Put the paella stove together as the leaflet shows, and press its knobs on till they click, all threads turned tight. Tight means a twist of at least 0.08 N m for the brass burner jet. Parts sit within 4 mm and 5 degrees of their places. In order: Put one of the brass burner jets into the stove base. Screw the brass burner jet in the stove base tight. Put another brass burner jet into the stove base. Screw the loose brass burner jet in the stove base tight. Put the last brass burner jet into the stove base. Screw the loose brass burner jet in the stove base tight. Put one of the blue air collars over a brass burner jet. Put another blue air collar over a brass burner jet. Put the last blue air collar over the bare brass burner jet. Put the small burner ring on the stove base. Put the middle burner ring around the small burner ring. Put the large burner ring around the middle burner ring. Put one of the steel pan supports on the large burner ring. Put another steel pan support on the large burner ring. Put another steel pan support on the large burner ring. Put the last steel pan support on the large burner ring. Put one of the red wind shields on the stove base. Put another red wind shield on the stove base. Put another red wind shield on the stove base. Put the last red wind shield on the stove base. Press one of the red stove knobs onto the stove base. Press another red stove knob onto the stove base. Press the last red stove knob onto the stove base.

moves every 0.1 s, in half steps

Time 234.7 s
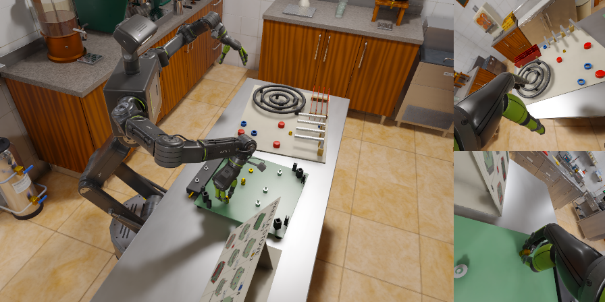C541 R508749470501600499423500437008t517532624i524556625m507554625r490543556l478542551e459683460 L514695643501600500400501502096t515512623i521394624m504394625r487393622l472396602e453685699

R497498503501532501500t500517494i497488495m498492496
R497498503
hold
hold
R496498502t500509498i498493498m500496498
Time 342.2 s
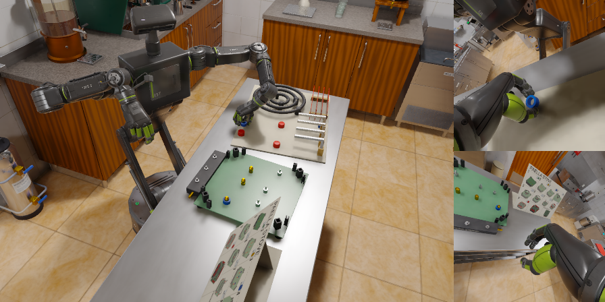C541 R433695493500600499562499421028t516525624i524569625m507569625r490541566l478539560e345673516 L529756602500600499600500501028t515475625i524434626m507431626r490460566l478461559e546695670

Lt500494500i500506500m500506500
Lt500499500i500501500m500506500
Lm500506499
Lt501495499i500504499m500502499
Lt501489498i499507499m499502499r500500499l501500499
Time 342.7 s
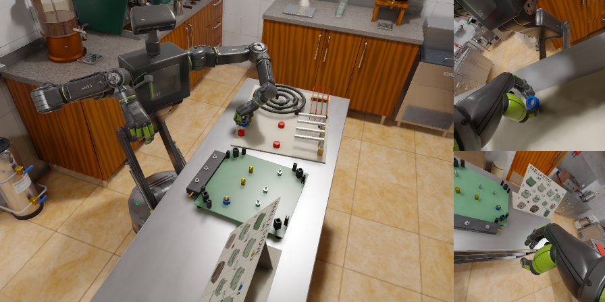C541 R433695493500600499562499421028t516525624i524569625m507569625r490541566l478539560e345673516 L529756602500600499600500501024t515476625i524436626m507436626r490460566l478461559e546695670

Lr500500497l501500497
Lt501488497i499506498m500503498
Lt501488497m500504498r500500497l501500497
Lt502488497i499507498r500500497l501499497
